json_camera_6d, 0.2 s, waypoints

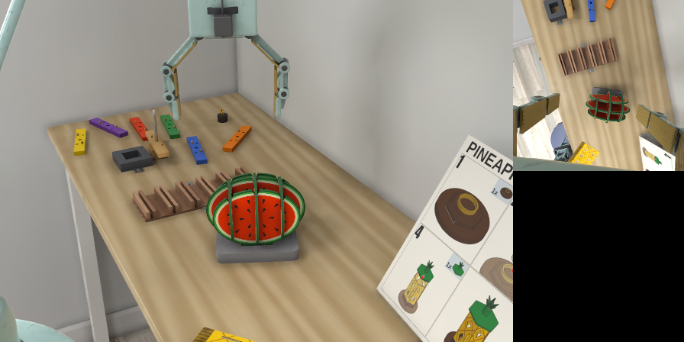R -55 -105 1294, 2 89 45, 100 -3 2, 176. Base. Camera 737, -2 -89 -45
{"arm": {"position": [-0.055, -0.105, 1.294], "rotation": [-0.037, -0.447, 0.894, 0.999, -0.034, 0.024], "gripper": 0.176}, "base": [0.000, 0.000, 0.000]}

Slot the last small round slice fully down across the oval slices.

{"done": true}
